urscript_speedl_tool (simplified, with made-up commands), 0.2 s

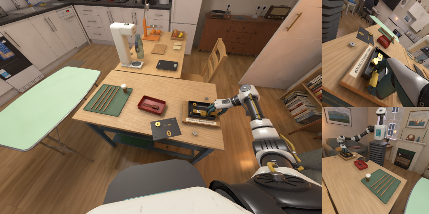R 364 612 409, -11 99 1, -98 -11 18, 44, tips 16 18 124, 24 77 126, 7 77 126, -10 43 56, -22 42 51. Base. Head -9 50. Camera 1424, 0 80 61, 100 0 0

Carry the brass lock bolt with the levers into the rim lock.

speedl(in_tool([0.000, -0.002, 0.009, 0.05, 0.00, 0.01]), a=5)
rq_move(170)
set_thumb([-0.014, -0.190, 0.066])
set_index([0.013, 0.096, 0.022])
set_middle([0.004, 0.098, 0.038])
set_ring([0.000, 0.000, 0.000])
set_little([0.000, 0.000, 0.000])
set_base([0.000, 0.000, 0.00])
set_head([0.00, 0.00])
